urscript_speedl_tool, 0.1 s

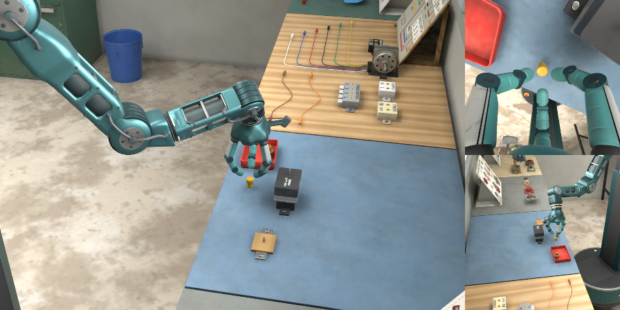R 43 865 1286, -1 100 0, -20 0 -98, 30, tips 0 -23 151, 20 12 151, -20 12 151. Camera 921, 0 54 84, 100 0 0

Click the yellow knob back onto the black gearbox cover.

speedl(in_tool([0.002, -0.001, 0.004, 0.00, 0.00, 0.00]), a=5)
rq_move(226)
set_thumb([0.000, 0.087, -0.042])
set_index([-0.115, -0.060, -0.055])
set_middle([0.105, -0.060, -0.055])
